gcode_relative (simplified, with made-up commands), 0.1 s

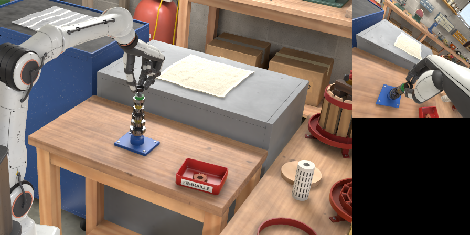R 619 -259 236, 2 -1 -100, 82 -57 2, 24, tips 21 42 176, 34 86 178, 9 88 177, -14 60 80, -31 59 72. Camera -1147 -523 1088, 88 7 -48, 11 -99 7

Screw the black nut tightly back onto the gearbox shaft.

G91 G1 X0.3 Y-0.2 Z-2.7 A0.0 B0.0 C0.0 S8.8
